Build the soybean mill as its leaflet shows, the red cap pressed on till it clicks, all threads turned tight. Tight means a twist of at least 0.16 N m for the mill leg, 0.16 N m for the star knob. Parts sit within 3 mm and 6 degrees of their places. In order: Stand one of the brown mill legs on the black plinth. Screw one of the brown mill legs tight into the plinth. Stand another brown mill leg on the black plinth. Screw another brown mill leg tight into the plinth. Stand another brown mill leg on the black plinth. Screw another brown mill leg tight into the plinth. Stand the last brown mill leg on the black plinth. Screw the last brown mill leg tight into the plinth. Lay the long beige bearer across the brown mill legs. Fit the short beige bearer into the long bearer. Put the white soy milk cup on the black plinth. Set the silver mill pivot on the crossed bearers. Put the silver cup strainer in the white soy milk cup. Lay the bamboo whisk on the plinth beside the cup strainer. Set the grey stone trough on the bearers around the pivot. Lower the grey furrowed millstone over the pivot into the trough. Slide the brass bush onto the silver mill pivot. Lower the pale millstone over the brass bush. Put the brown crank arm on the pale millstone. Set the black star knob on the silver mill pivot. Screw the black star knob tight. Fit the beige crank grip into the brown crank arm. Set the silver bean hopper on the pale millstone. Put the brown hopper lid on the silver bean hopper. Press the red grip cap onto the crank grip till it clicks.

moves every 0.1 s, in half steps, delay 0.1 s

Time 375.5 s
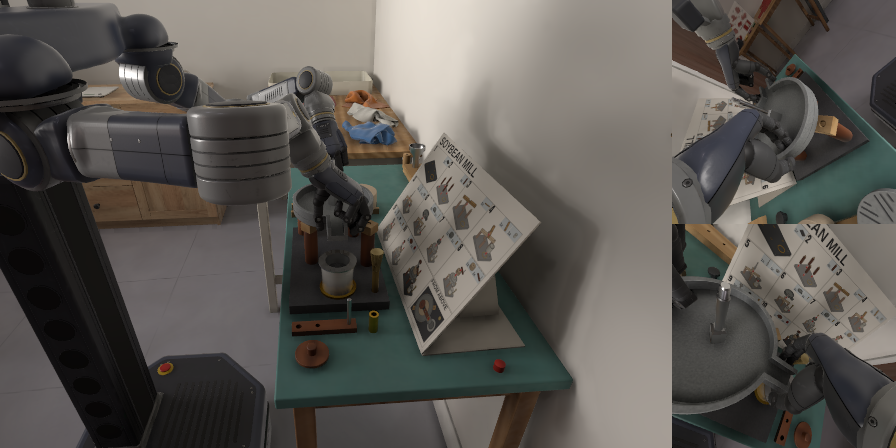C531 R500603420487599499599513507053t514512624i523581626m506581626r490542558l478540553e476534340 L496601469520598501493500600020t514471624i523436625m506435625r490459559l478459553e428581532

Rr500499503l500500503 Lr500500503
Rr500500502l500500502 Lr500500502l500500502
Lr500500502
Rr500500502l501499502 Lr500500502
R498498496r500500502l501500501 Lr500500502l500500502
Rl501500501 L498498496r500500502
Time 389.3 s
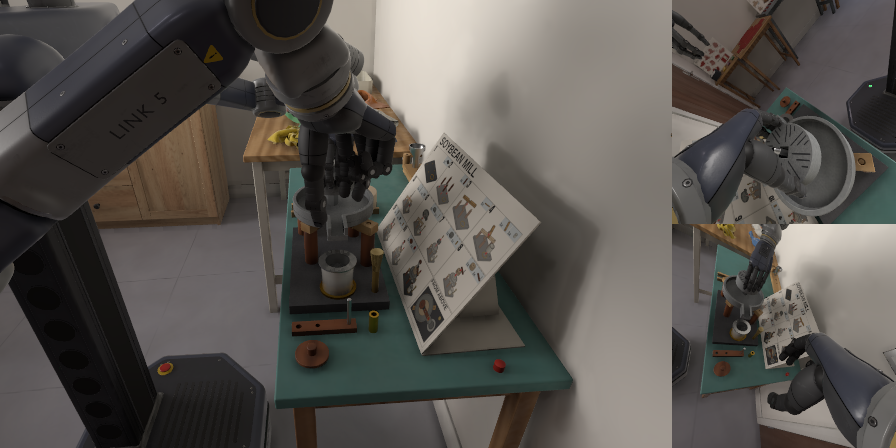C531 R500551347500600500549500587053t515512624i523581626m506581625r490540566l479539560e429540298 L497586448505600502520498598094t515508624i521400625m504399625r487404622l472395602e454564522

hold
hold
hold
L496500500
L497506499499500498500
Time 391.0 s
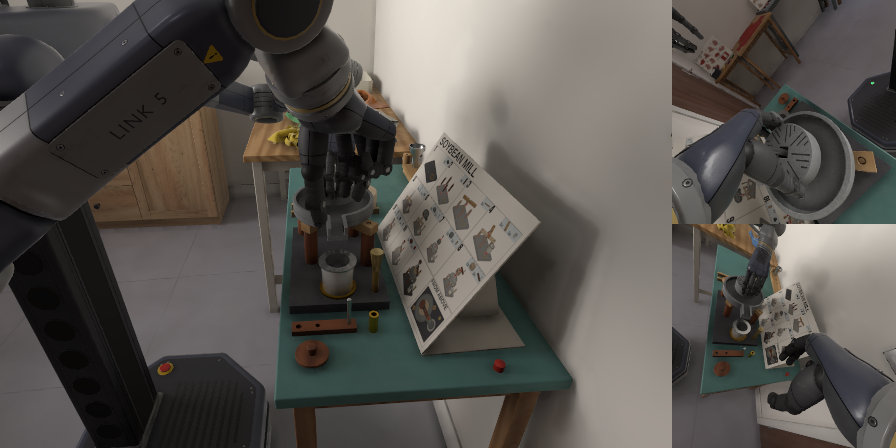C531 R500551347500600500549500587053t515512624i523581626m506581625r490540566l479539560e429540298 L497592448506600501519498598094t514508624i521400625m504399625r488404622l472395602e452568522

L498516501
L498510501
L496504500t501457501r500506501
L496500502
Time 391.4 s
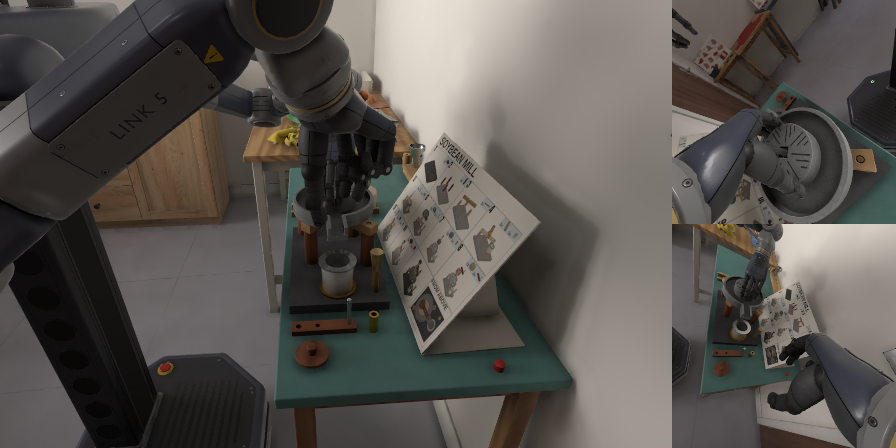C531 R500551347500600500549500587053t515512624i523581626m506581625r490540566l479539560e429540298 L497597448506600501519498598094t514508624i521400625m504399625r488404622l472395602e450571522

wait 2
L498500501t500478503i499513502m500508500r501503500
Lt499500500i500501500m500500501r501500500
Lt500501500i500498500m500498500r500498500l500498499
L498500501500502500500t500502499i500498500m500497500r500497500l500497498
L496498502500500500500t500502500i500497500m500496500r500496500l500496497
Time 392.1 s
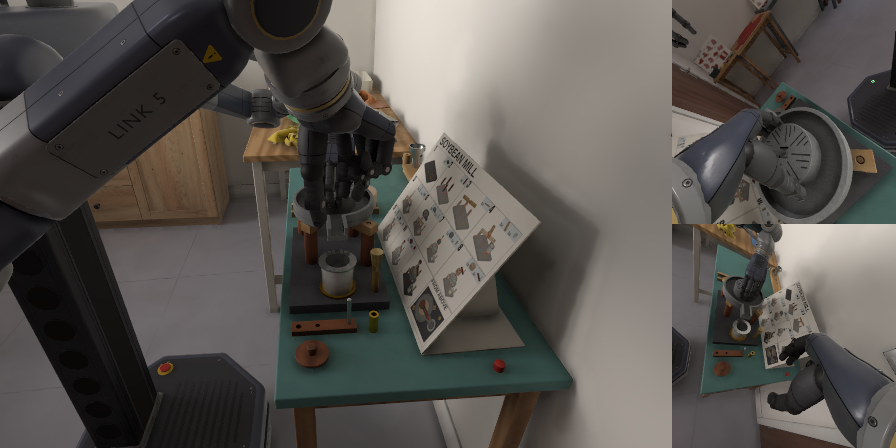C531 R500551347500600500549500587053t515512624i523581626m506581625r490540566l479539560e429540298 L497597448506600501519498598096t514511623i521398625m504398626r488403622l472395602e450571522

Lt500506497i500492497m500493498r500488498l500493494e502492504
Lt501507496i500492496m500493497r500488497
L498500501500502500500t501504498i500495497l499494496
L498500501l499498499
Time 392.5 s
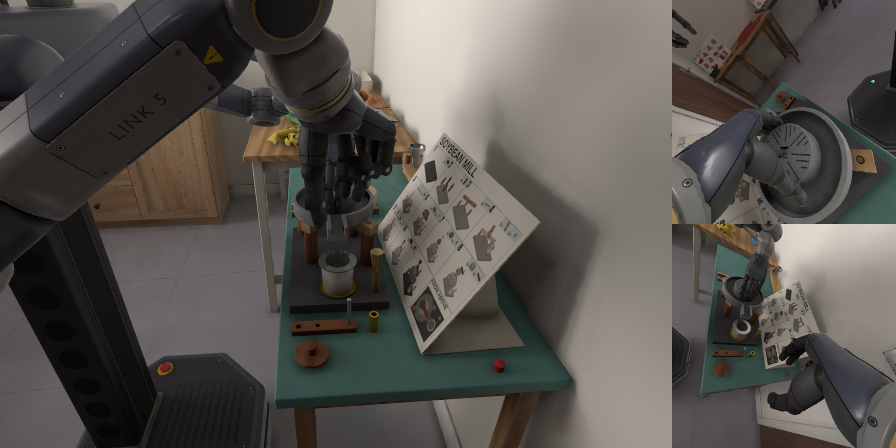C531 R500551347500600500549500587053t515512624i523581626m506581625r490540566l479539560e429540298 L497597448506600501519498598096t514517621i521391623m504391624r488392621l473391599e450570523

L498498501500498500500m500499500l499501501
Ll500503502
Lt500500499
hold
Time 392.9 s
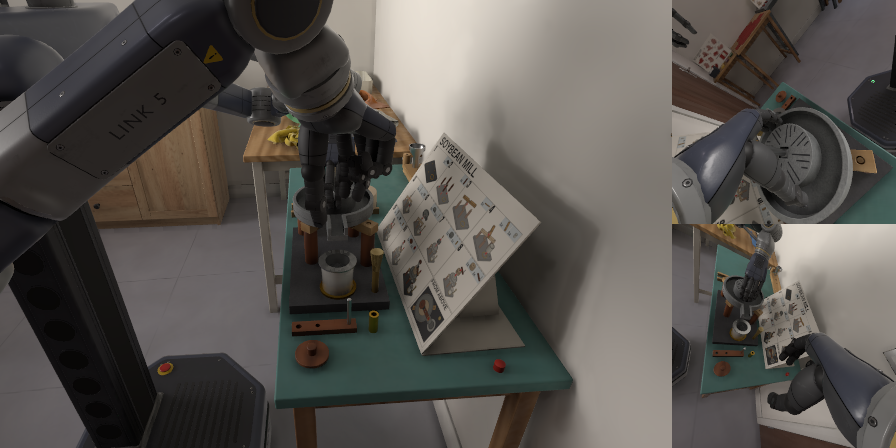C531 R500551347500600500549500587053t515512624i523581626m506581625r490540566l479539560e429540298 L497597448506600501518498598096t515517621i521390621m504389623r487389619l472390598e450570522

hold
R503514512t500504500i500496500m500496500 L498478501
R508534523t500507500i500492500m500492500 L498454501
R513554536500502500500t500511499i500495499m500495499r500500499l500500499 L499430503
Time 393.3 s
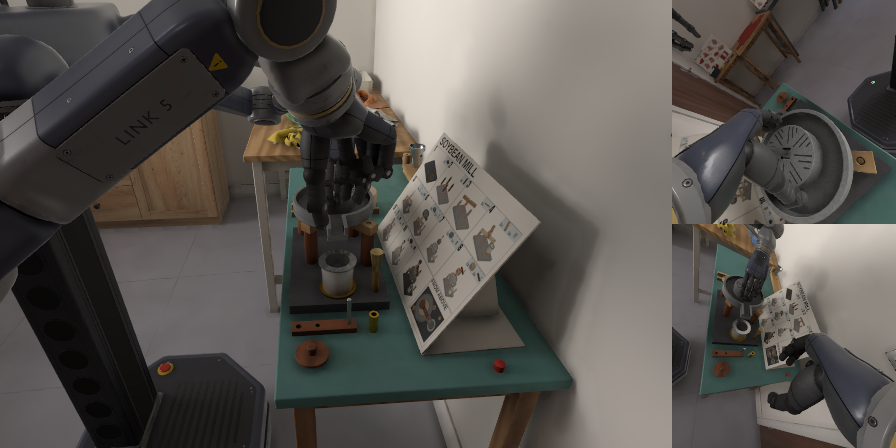C531 R501554348500600500549500587050t515514624i523579626m506579625r490540566l479539560e430541298 L497594448506600501518498598096t515517620i521390621m504389623r487389619l472392599e451570522

R517570545500504500500t500502500i500497500m500498500r500501500l500499500e511532506 L497410503e523450498
R521582552500504500500t500503500i500495500m500496500l500499500e514536507 L498394510500498500500e521434504
R521590558499504498500t500502500i500496500r500500501l500500501e517542510 L495392524500492500500
R523592562499506498500m500496500e524548516 L492416560501478502500
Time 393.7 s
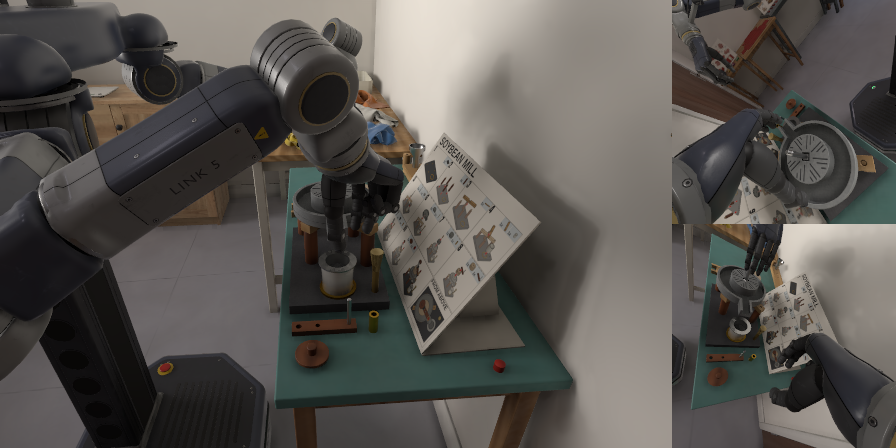C531 R505570358499600500551500586038t515520624i523573626m506573625r490541566l478538560e433548299 L497573449506600501517498599096t515517620i521390621m504389623r487389619l472392599e455559523

R525592561t501512498i500494499m500495499r500500499l500501499e528544518 L486444598499466503500
R523594562502504499500t502524493i499487497m500489496r500500497l501500497e527542521 L483464616499462503500
R523594562501504497500t500502500i500498500m500498500r500500499l501500500e528544525 L483474621499460503500
R523594558499504498500t499492502i501505501m500503502r500500501e533544529 L485480620499458503500
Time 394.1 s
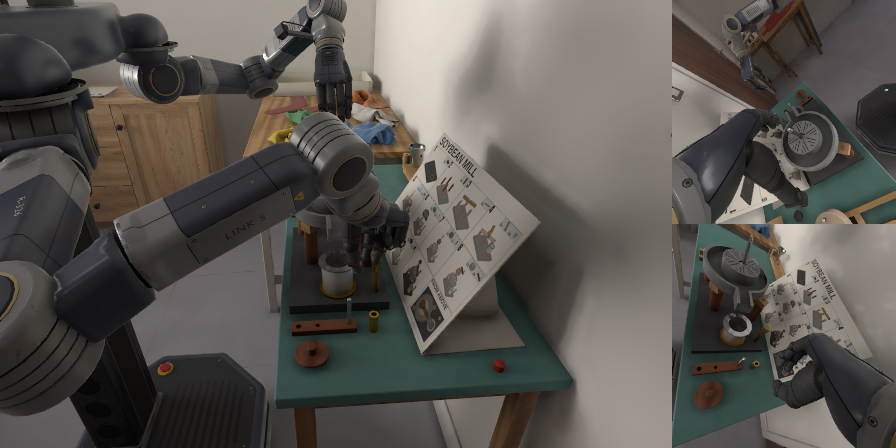C531 R510589370499600500554500584020t516531622i523566624m506567624r490540565l478539559e438558303 L495562467504600502496498600096t515517620i521390621m504389623r487389619l472392599e446553533

R523594553499506498500i501508502e528544529 L484482618499458503500
R520588546e524540529 L484480618501460502500
R514576537m500501500e518536525 L484480618501460502500e427484532
R509560525500502500500e511530521 L484480618499458503500e423474529
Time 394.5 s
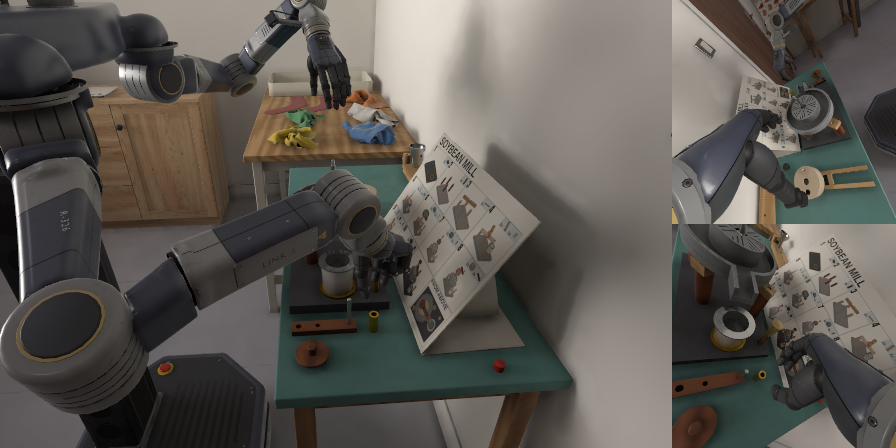C531 R515609382500600500556500583030t515524624i524570626m506570626r490540566l479539560e444567309 L492558494502600502465499593096t515517620i521390621m504389623r487389619l472392599e429553543

R505546515e506524515 L484480618498458501500e431476522
R502534505e501516508 L484480618498460501500e444484516
R501522502e498512505 L485480616500460500500e456484510
R500512500e496506502 L486484598501466502500e468484507
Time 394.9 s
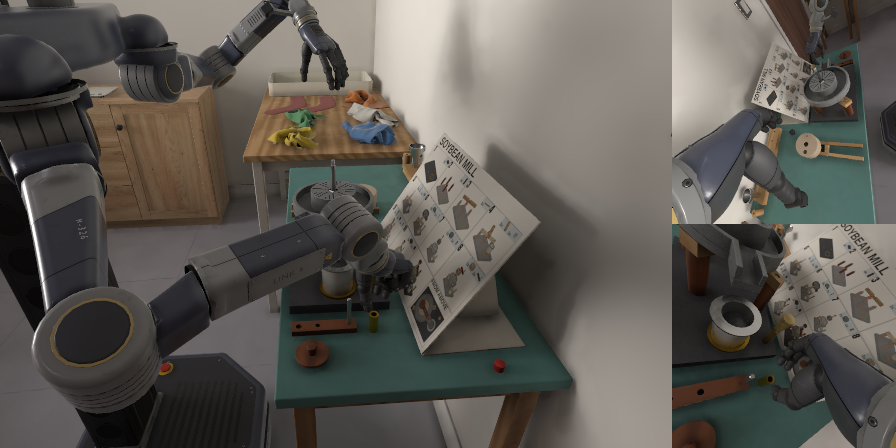C531 R517621386499600500557501582031t515523624i524570626m506570625r490540566l479539560e446572313 L488553524501600500434500575096t515517620i521390621m504389623r487389619l472392599e414549548

R499506498 L487488575501474502500e476484504
L492490552500482500500
L496494530500488500500
L497496512
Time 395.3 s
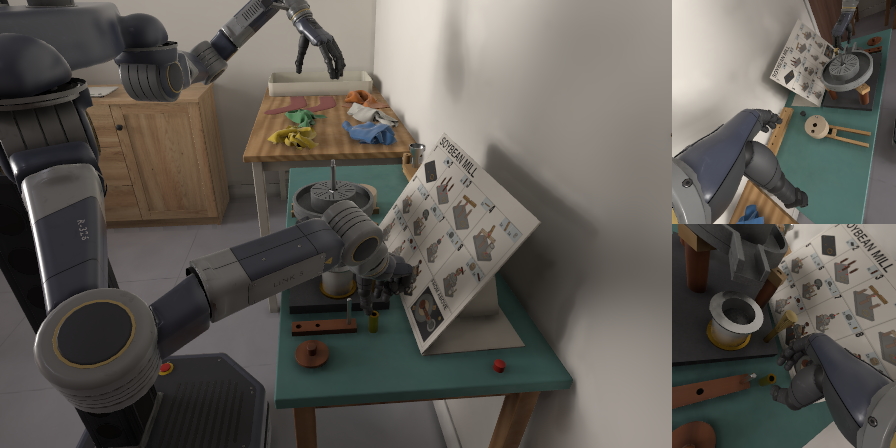C531 R517623386500600500557501582031t515523624i524570626m506570625r490540566l479539560e446573313 L486551539500600499421500562096t515517620i521390621m504389623r487389619l472392599e407546549

hold
hold
hold
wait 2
L500500496
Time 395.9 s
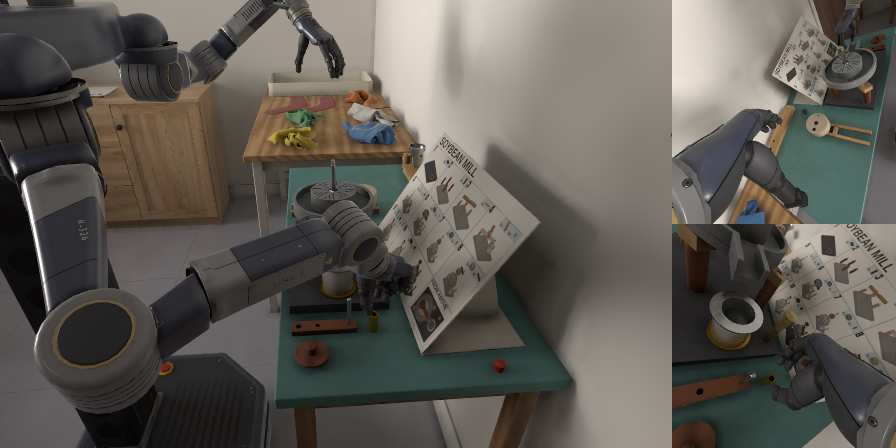C531 R517623386500600500557501582031t515523624i524570626m506570625r490540566l479539560e445573313 L486551540500600500420500561096t515517620i521390621m504389623r487389619l472392599e407546549

hold
hold
hold
R497508499
R497520499
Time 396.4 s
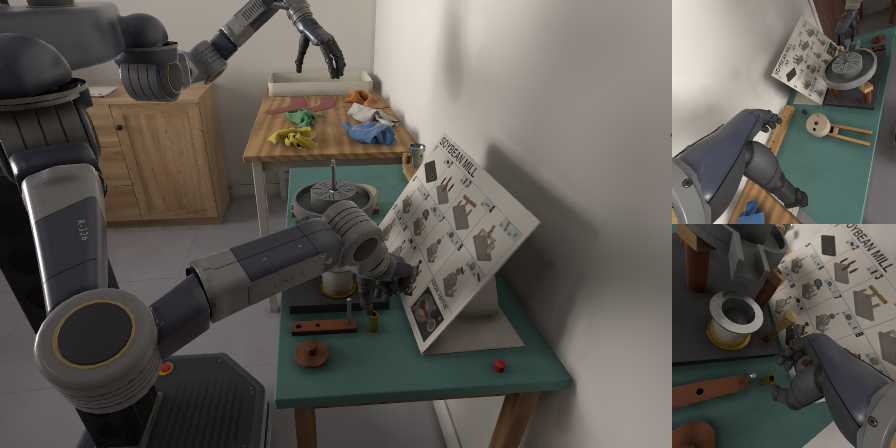C531 R517623386500600500557501582031t515523624i524570626m506570625r490540566l479539560e445573313 L486551540500600500420500561096t515517620i521390621m504389623r487389619l472392599e407546549

R497528499
R499532498
R499526498
R498518501
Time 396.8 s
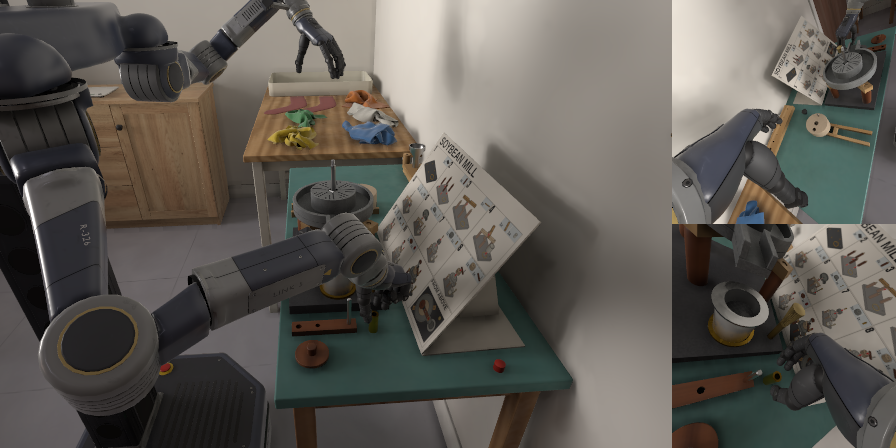C531 R517628386499600500557501582031t515523624i524570626m506570625r490540566l479539560e444576314 L486551540500600500420500561096t515517620i521390621m504389623r487389619l472392599e407546549

R497510499
R497504499
hold
R499500498
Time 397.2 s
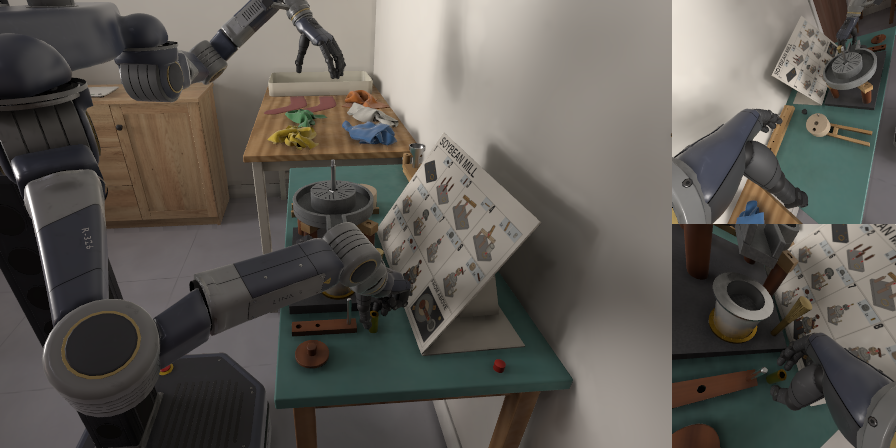C531 R517631386499600500557501582031t515523624i524570626m506570625r490540566l479539560e444577315 L486551540500600500420500561096t515517620i521390621m504389623r487389619l472392599e407546549

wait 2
Rt500505500i500495500m500495500
Rt500512500i500487500m500488500
Rt500512500i500488500m500488500
Rt500505499i500497499m500497499r500500499l500500499
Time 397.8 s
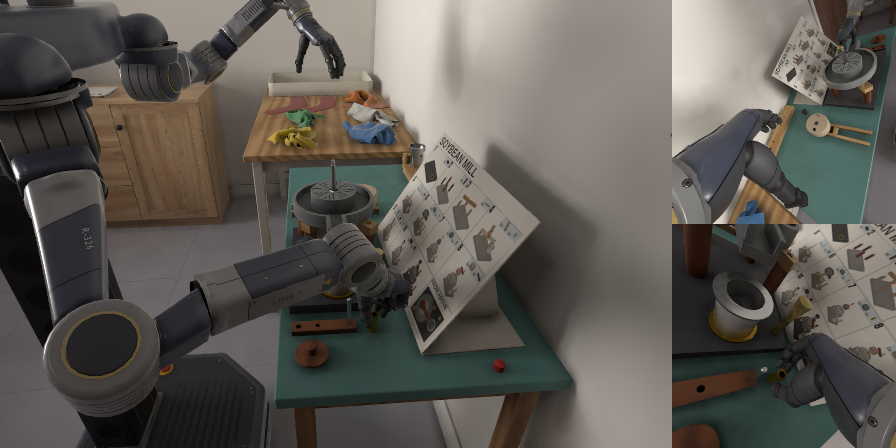C531 R517631386500600500557501582017t515530624i524562626m506563626r490540566l479539560e444577315 L486551540500600500420500561096t515517620i521390621m504389623r487389619l472392599e407546549

Rt501510497i499495498m500496498r500500497l500500498
Rt502516494i498492496m500495496l500500497
R497496499m500493497r500500497l501500497
R498480501i498490497r500500497
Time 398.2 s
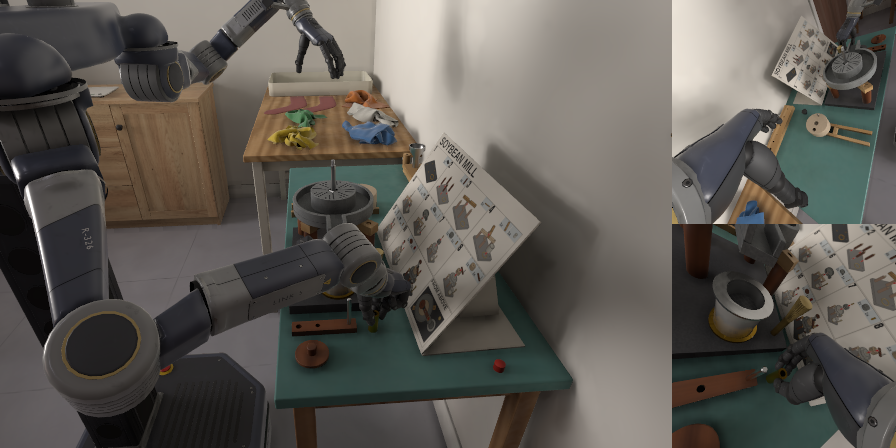C531 R517631386499600500557501582009t515535623i524561625m506559624r490540564l479539557e444577315 L486551540500600500420500561096t515517620i521390621m504389623r487389619l472392599e407546549

R498458501t501511497i499492498m500496499r500500497l501501498e509478492
R495436509t501508498i499493498m500497499r500500497l501501498e515466489
R492418517r500500497l500500498e521462493
R489408531500498500500l500500498e526456495
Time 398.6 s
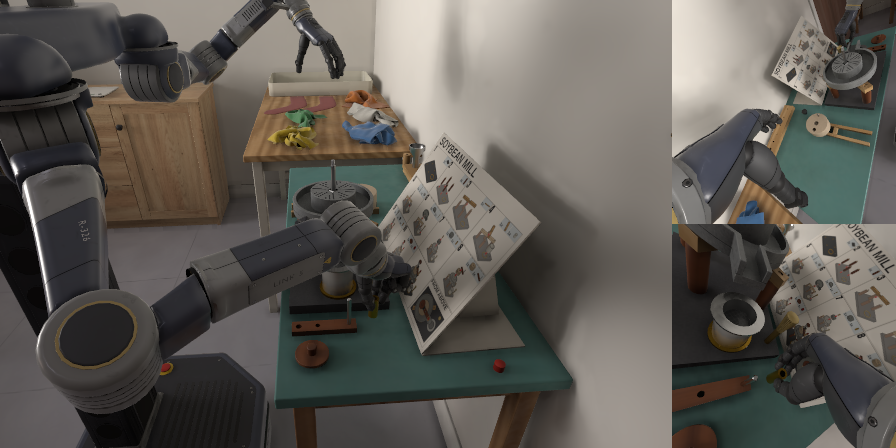C531 R517621388500600500557500582010t515535624i524560625m507558624r490540560l479540555e446573313 L486551540500600500420500561096t515517620i521390621m504389623r487389619l472392599e407546549

R484404544500496500500r500501497l500500498e537452504 L497498499
R481406556500494500500e542452512
R480410563500494500500e549452522
R476416570500494500500r500501499l500501499e549454527
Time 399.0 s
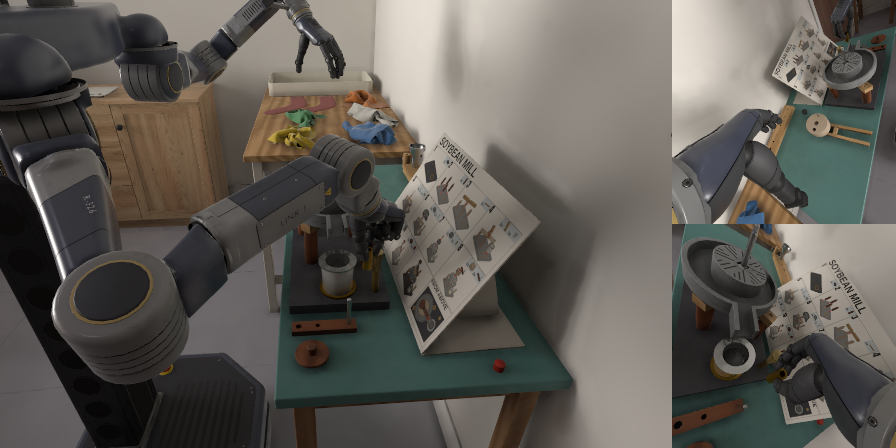C531 R514602396500600500555500584010t515534624i524560625m507558624r490541558l479540553e453563314 L486551540500600500420500561096t515517620i521390621m504389623r487389619l472392599e407546549

R476420574500494500500e549454533
R475424577503494501500e552450543
R473426577501494502500m499497499r499501499l500501499e550450548
R474426579500494500500e549450557
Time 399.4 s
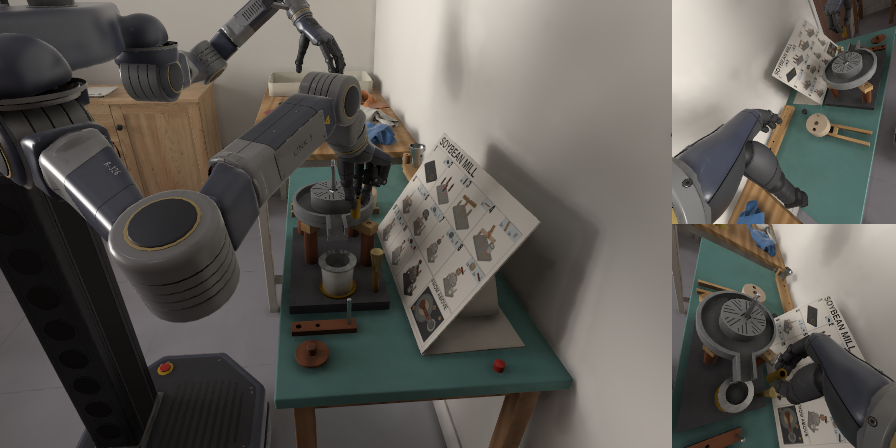C531 R509585413500600500551500586010t515534624i524560625m507558624r490542557l478541552e464552321 L486551540500600500420500561096t515517620i521390621m504389623r487389619l472392599e407546549

R474426579502494499500e544448561 Le500500500
R472430580502494499500e540450567 Le500500500
R473434582500494500500e537450575
R475450577500494500500e529458572
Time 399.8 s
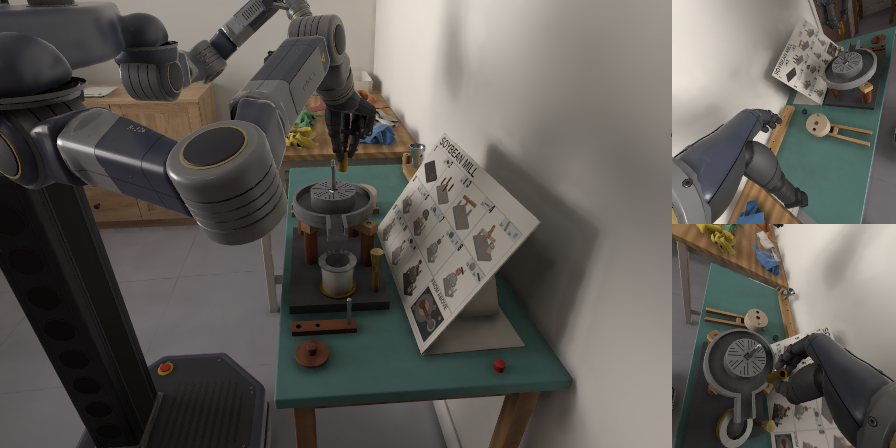C531 R503567433500600500546500589010t515534624i524560625m506558624r490542556l478542551e474540335 L486551540500600500420500561096t515517620i521390621m504389623r487389619l472392599e407545549

R475470568502494499500
R483498547502496499500
R490522526
R494528511
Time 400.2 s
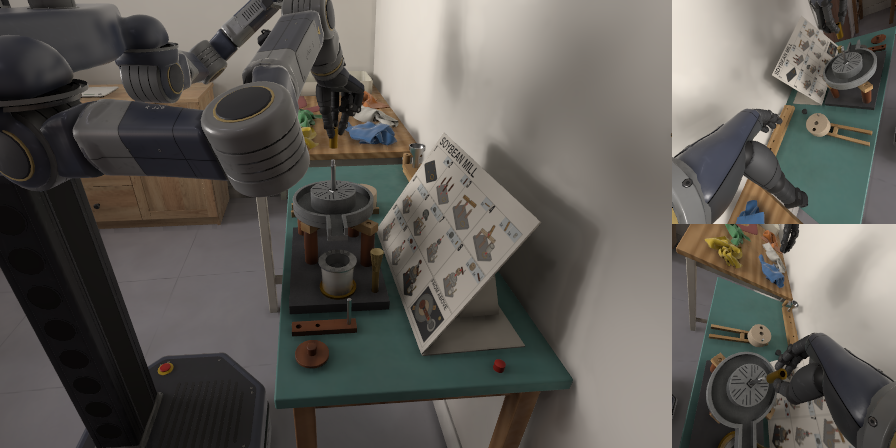C531 R498563447500600500543500590010t515534624i524560625m506558624r490542556l478542551e479534348 L486551540500600500420500561096t515517620i521390621m504389623r487389619l472392599e407545549

R497520503
R497512499
R497506497
hold
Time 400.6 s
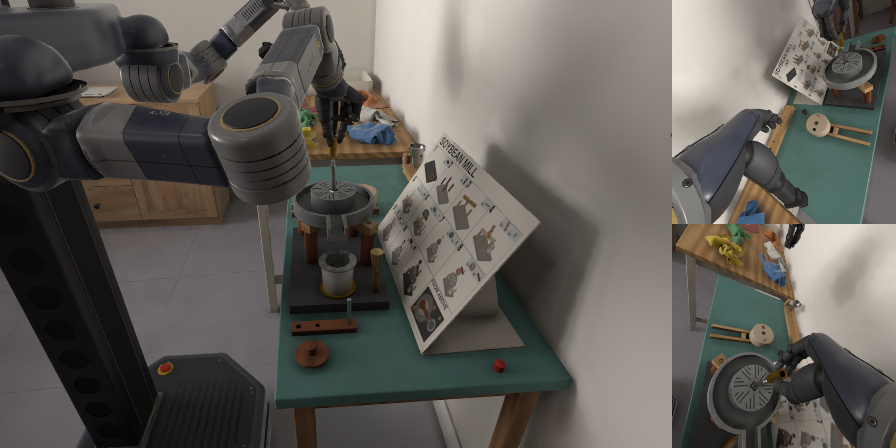C531 R498567448500600500543500590010t515534624i524560625m506558624r490542556l478542551e480537349 L486551540500600500421500561096t515517620i521390621m504389623r487389619l472392599e407545549

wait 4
R498498496
hold
hold
hold
R498504496499498498500
R498510495499498494500
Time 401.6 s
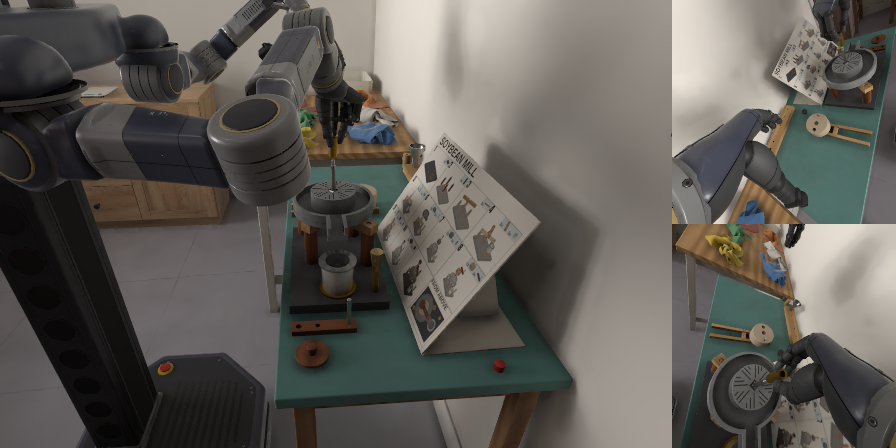C531 R498568448500600500543500590010t515534624i524560625m506558624r490542556l478542551e480537349 L486551540500600500420500561096t515517620i521390621m504389623r487389619l472392599e407545549

R496512495
R497510497
R499510498
R499510498
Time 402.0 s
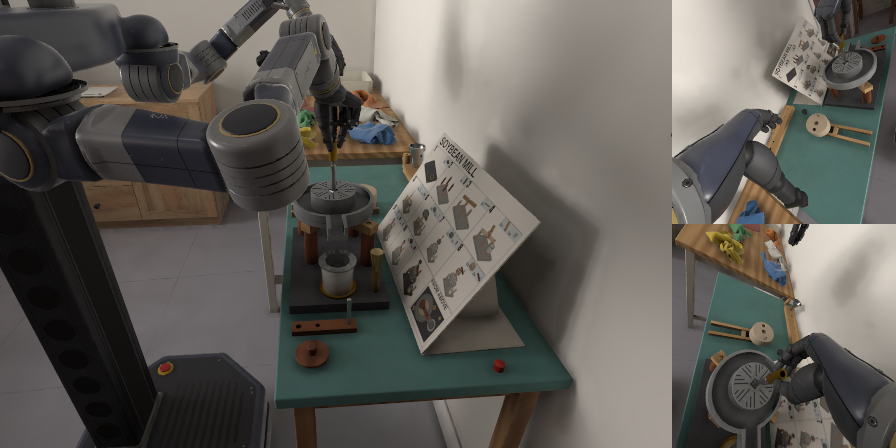C531 R498570447503600500542499591010t515534624i524560625m506558624r490542556l478542551e479539348 L486551540500600500420500561096t515517620i521390621m504389623r487389619l472392599e407545549

R497510497
R497510497e500502500
R499508498e500500500
R499508498e500502500
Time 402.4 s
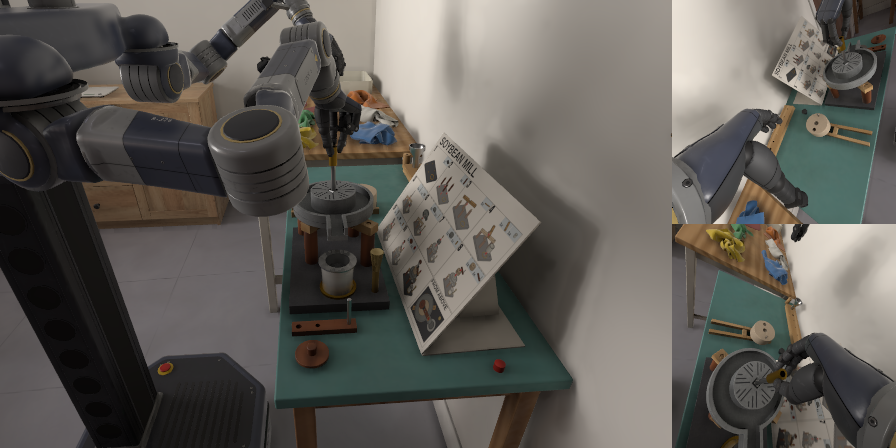C531 R498573447503600500542499591010t515534624i524560625m506558624r490542556l478542551e479540347 L486551540500600500421500561096t515517620i521390621m504389623r487389619l472392599e407545549

hold
hold
R498500496
hold
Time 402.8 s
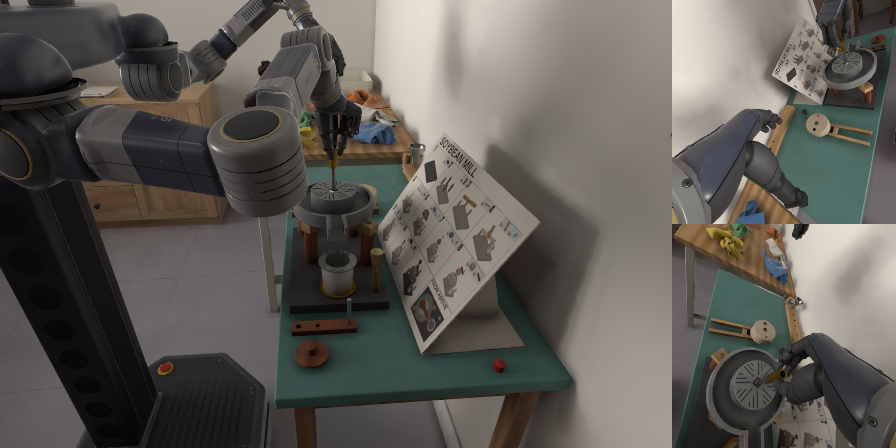C531 R498574447503600500542499591010t515534624i524560625m506558624r490542556l478542551e479540347 L486551540500600500420500561096t515517620i521390621m504389623r487389619l472392599e407545549

hold
R497498499
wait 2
R497506499
R497516499499500498500
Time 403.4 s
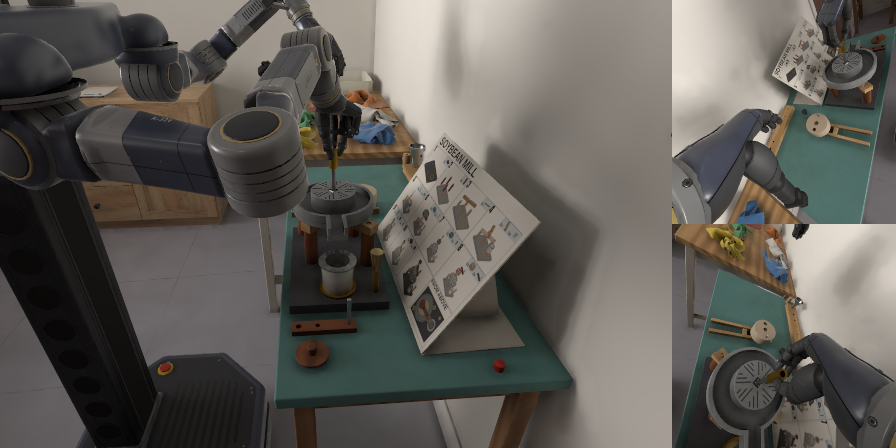C531 R498574447503600500542499591010t515534624i524560625m506558624r490542556l478542551e479540347 L486551540500600500420500561096t515517620i521390621m504389623r487389619l472392599e407545549

R497528497
R497534497
R497536499
R497536499e498518496
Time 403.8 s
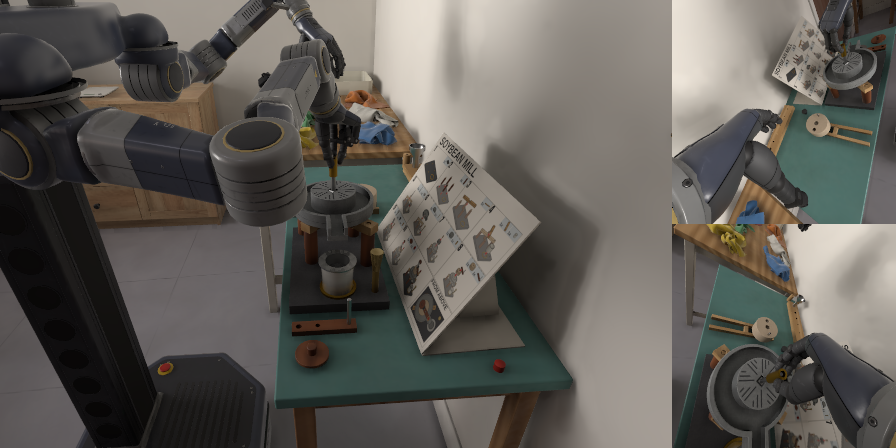C531 R498580447503600499542499591010t515534624i524560625m506558624r490542556l478542551e479543347 L486551540500600500420500561096t515517620i521390621m504389623r487389619l472392599e407545549

R497530499e499510498
R498520496
R498510496
R497504499
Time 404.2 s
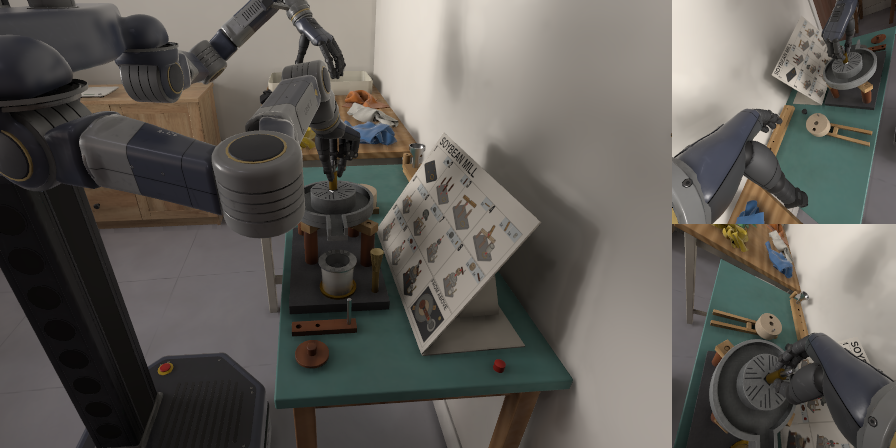C531 R498587448503600499542499591010t515534624i524560625m506558624r490542556l478542551e479546346 L486551540500600500420500561096t515517620i521390621m504389623r487389619l472392599e407545549

R497502499
hold
hold
Rt501505499i499497499m500498499
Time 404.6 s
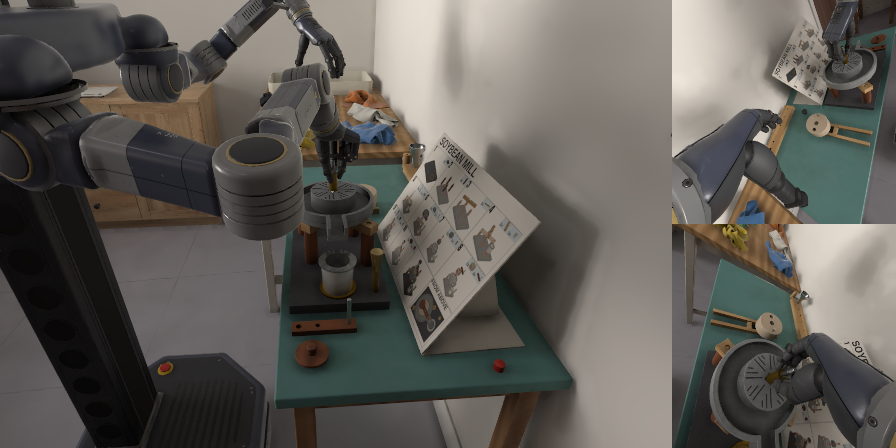C531 R498588448503600499542499591010t515534624i524560625m506558624r490542556l478542551e479547346 L486551540500600500420500561096t515517620i521390621m504389623r487389619l472392599e407545549

Rt501500500i500499500m500499500
Rt500498500i500502500m500502500
R498498496500502500500t500497500i500503500m500503500
Rt500497500i500504500m500505500
Rt500493500i500507500m500508500r500499502l500499501
Ri500506500m500508501r501497503l501497503
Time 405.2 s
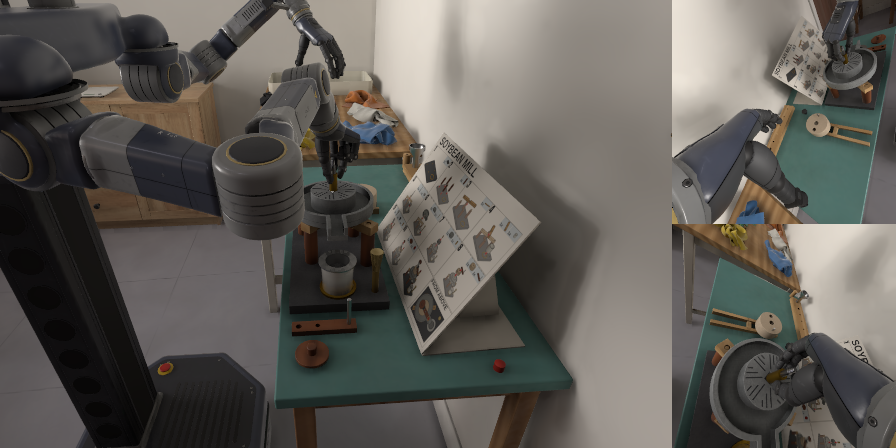C531 R498587447503600499543499590017t515531624i524564625m506562624r490542556l478542551e479546346 L486551540500600500420500561096t515517620i521390621m504389623r487389619l472392599e407545549

R497498499t500495500r500498506l501498505
hold
Rr500500503l500500502
Rr500500502l500500502
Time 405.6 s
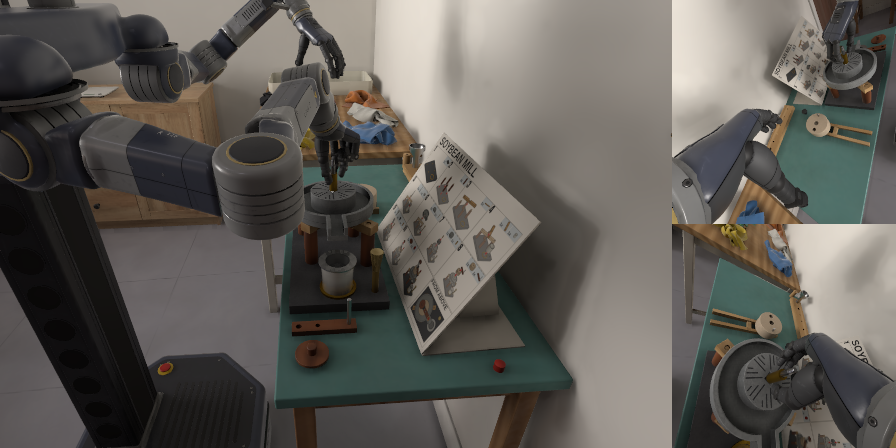C531 R498587448503600499543499590029t514525624i524569625m506569625r490540562l479539556e479546346 L486551540500600500420500561096t515517620i521390621m504389623r487389619l472392599e407545549

Rr500500502
R499496498r500500502 L500500496t500502499i500499499m500499499r500498499l500498499
R499478498m501501500r500500502l500500502 L506512489500502500500
R497456497r500500502 L513528479500506500500
R498434495 L522546466502508499500
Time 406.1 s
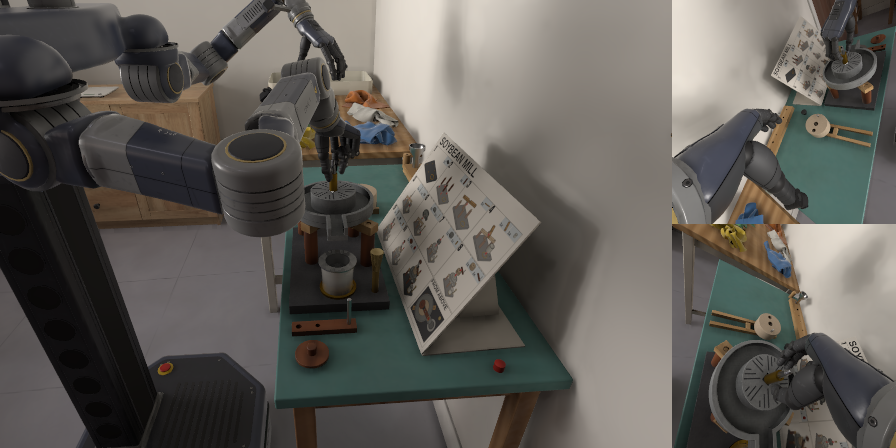C531 R498584447503600499543499590029t514525624i524569625m506569625r490540565l478539558e479546346 L487553539500600500421500562096t515518619i521389620m504388622r487387618l472390598e408546549

R498418486l501500501e499456498 L531562456502510499500
R499426448e486462463 L537572449500512500500
R499444409500502500500 L539580446499514498500
R500460386501502502500 L542582442499514498500
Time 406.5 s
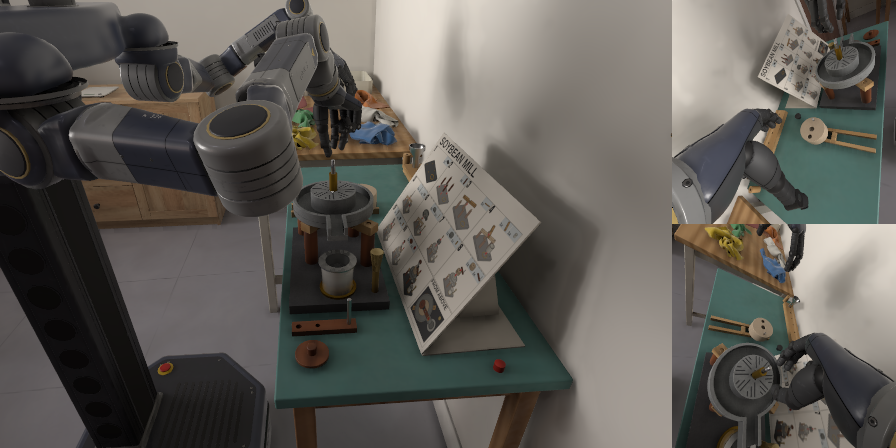C531 R498569440504600499543499590029t514525624i524569625m507570625r490540566l479539559e478538343 L495568530499600500427500568096t515519619i521389620m504388622r487387618l472390598e412554548

R501470382501502502500 L542582442500514500500e534540483
R501476382501502502500e444512417 L543582444502514499500e533536481
R499478383499502503500e440514424 L542582447501512497500e534538478
R499480383499502503500e437518431 L540584447499512498500e535538476
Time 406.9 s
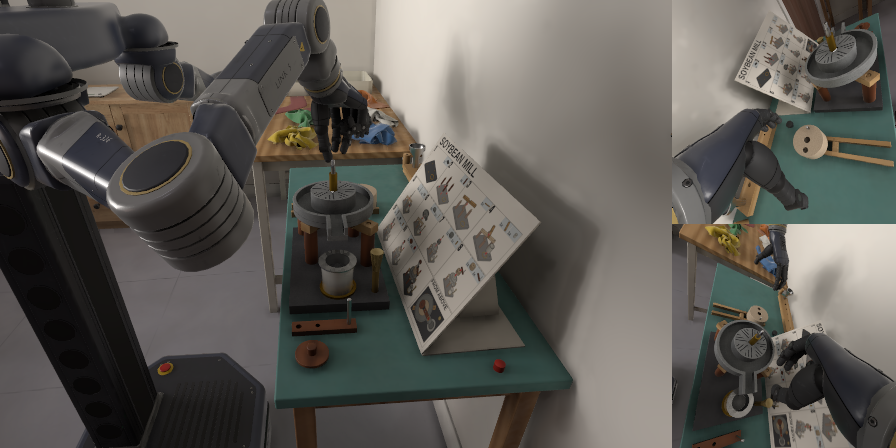C531 R499562414503600500545499589029t514525624i524569625m507570625r490540566l479539559e467540324 L505587517500600500434500576096t515519619i521389620m504388622r487387618l472390598e419564544

R501482382e436520439 L537584451500512500500e534536474
R500482380499502503500e435520447 L534576457502512499500e530530474
R500480380e439518455 L526568465501510497500e524528476
R501480382499502503500e442516462 L516556476499506498500e514524483
